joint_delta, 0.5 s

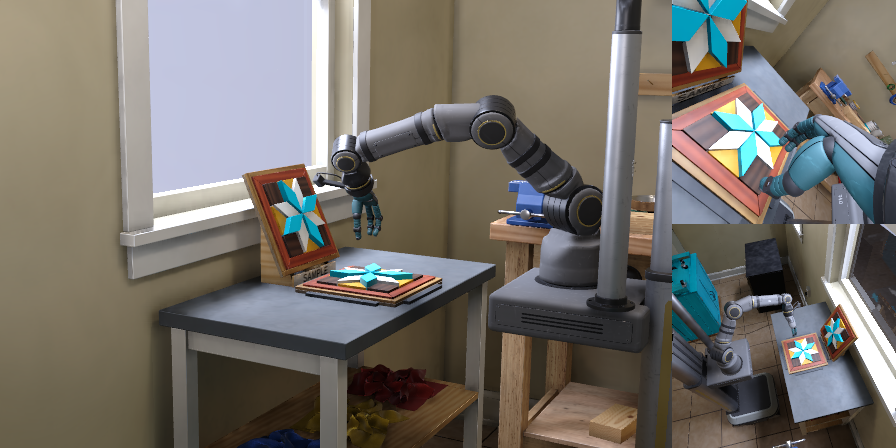R joints -51 41 -40 78 -10 81 110, 504 94 153, 0 0 -100, -3 -100 0, 48, tips 12 9 104, 18 69 105, 3 70 106. Torso joints 514. Base. Camera -437 1891 527, 49 -86 -17, -87 -49 1

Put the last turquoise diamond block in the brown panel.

done
